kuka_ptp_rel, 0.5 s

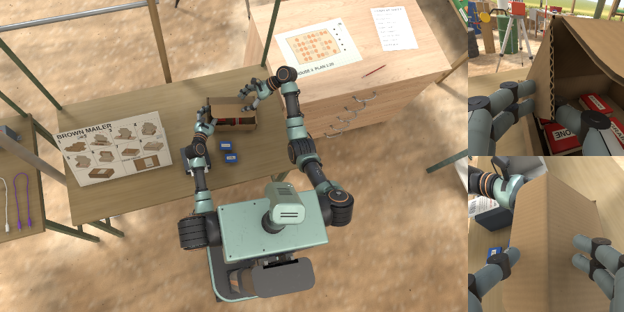R joints 51 -2 59 48 -107 28, 630 -48 191, -7 73 -68, 98 -9 -20, 56, tips 0 -37 146, 12 37 146, -12 37 146. L joints 6 -8 93 43 -34 42, 654 93 103, 87 -43 -23, -43 -90 5, 0, tips 0 -2 143, 12 -17 145, -12 -18 146. Torso joints 762. Base. Camera -67 204 1601, 31 -11 -95, -18 -98 6

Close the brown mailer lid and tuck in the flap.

R: PTP_REL {A1 -0.64, A2 -0.52, A3 -1.83, A4 -0.92, A5 1.84, A6 -1.71}
